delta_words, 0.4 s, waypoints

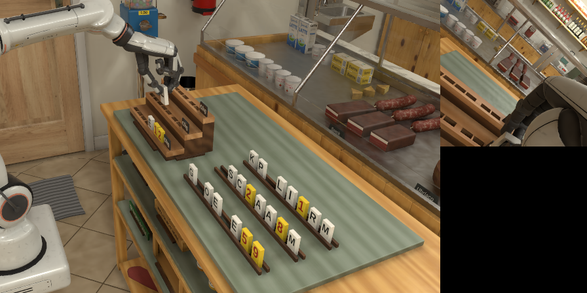R -131 548 1263, 22 97 2, 86 -21 46, 7, tips 21 50 176, 34 77 178, 10 79 178, -14 60 80, -31 60 73. Base. Camera 784, 3 51 86, 100 -6 0

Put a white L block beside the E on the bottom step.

R left 50 up 10 away 80 tipnear 1 tipleft 1 close 7t502519494i498490496m499493497r500500500l501499500 B500500500
